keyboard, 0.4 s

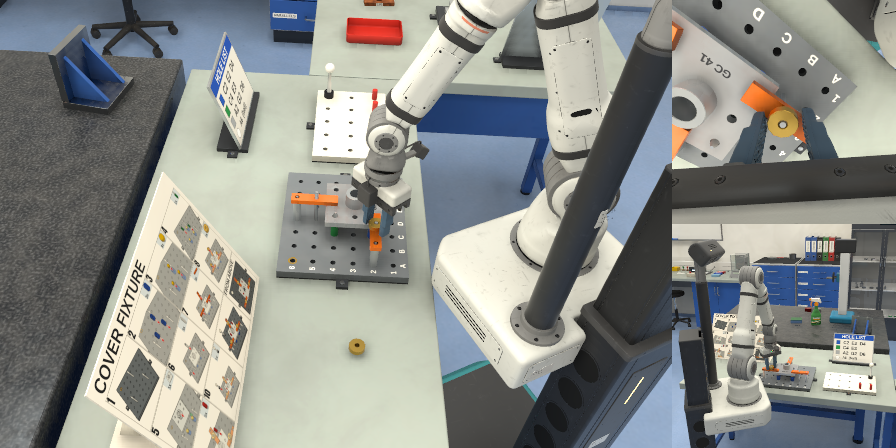R 117 870 888, 0 100 0, 65 0 -76, 35. Base. Camera 1816, 3 70 71, 100 -4 0

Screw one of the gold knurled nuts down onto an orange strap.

> d1 e47 x20
